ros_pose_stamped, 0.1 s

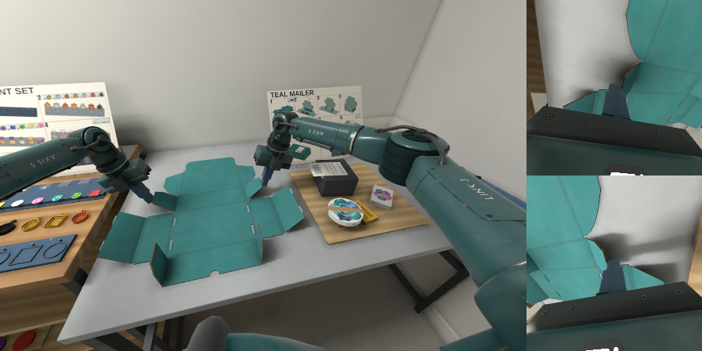R 603 -136 52, 1 29 -96, -1 -96 -29, 0. L 603 222 52, 1 -29 -96, 1 -96 29, 0. Base. Camera 112 -20 461, 78 -18 -60, -22 -97 0
right_pose: {position: {x: 0.6034, y: -0.1365, z: 0.0519}, orientation: {x: -0.989, y: 0.004, z: -0.004, w: 0.147}}
right_gripper: {position: 0.0000}
left_pose: {position: {x: 0.6032, y: 0.2222, z: 0.0522}, orientation: {x: 0.989, y: 0.004, z: 0.006, w: 0.149}}
left_gripper: {position: 0.0000}
base: {forward: 0.0000, left: 0.0000, turn_left: 0.000}

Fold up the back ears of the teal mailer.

right_pose: {position: {x: 0.6030, y: -0.1053, z: 0.0547}, orientation: {x: -0.985, y: 0.001, z: -0.003, w: 0.171}}
left_pose: {position: {x: 0.6036, y: 0.1915, z: 0.0550}, orientation: {x: 0.985, y: 0.002, z: 0.005, w: 0.175}}
base: {forward: 0.0001, left: 0.0001, turn_left: 0.001}
